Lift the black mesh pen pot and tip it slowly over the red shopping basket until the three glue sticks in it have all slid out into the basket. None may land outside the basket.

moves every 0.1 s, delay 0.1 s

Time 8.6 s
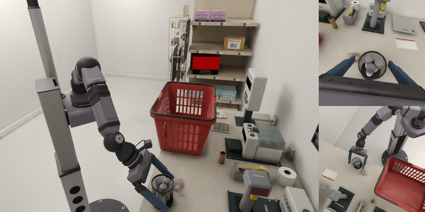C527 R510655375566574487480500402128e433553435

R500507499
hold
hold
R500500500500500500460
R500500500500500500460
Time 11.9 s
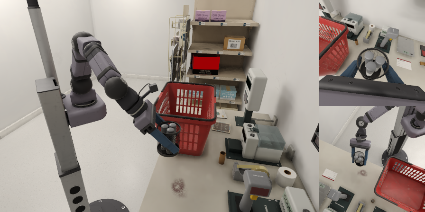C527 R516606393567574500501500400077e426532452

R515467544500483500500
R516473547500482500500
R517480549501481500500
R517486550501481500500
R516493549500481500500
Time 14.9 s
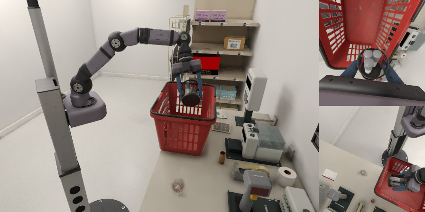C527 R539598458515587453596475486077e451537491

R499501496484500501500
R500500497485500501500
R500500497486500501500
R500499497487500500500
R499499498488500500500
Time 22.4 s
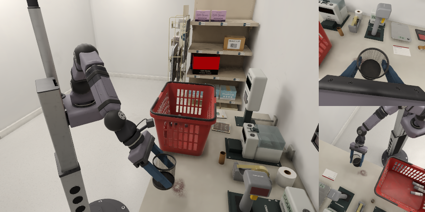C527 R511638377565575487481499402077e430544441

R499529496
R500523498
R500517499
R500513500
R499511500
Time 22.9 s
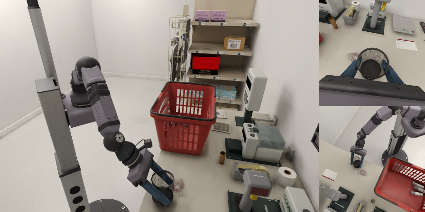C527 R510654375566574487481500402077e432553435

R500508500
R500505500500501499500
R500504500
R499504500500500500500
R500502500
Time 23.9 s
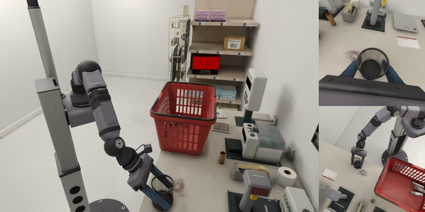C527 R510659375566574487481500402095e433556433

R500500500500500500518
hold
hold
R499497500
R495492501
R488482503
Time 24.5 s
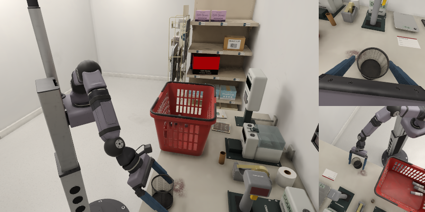C527 R510658375566574487481500402128e433556434

R482470504
R477461505
R475457506
R476457505
R478458505
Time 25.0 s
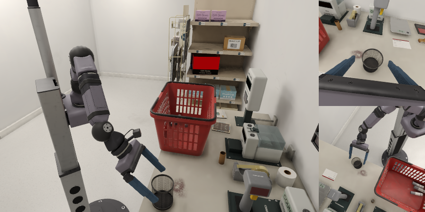C527 R500642377566574486480500402128e425542440

R482466504
R488477503
R494487501
hold
hold
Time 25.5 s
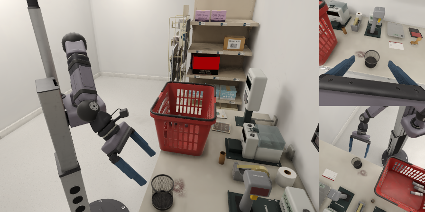C527 R492626378566574487480500402128e418533447

hold
hold
hold
hold
hold
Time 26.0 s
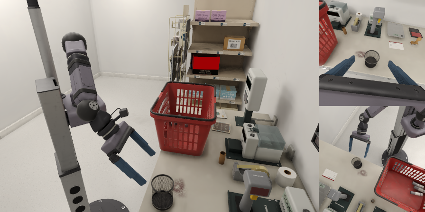C527 R492626378566574487481500402128e418533447

hold
hold
hold
hold
hold
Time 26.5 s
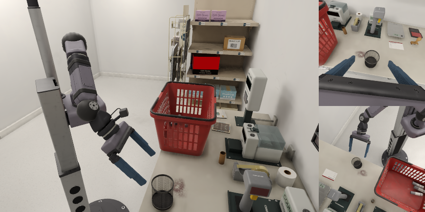C527 R492626378566574487481500402128e418533447

done
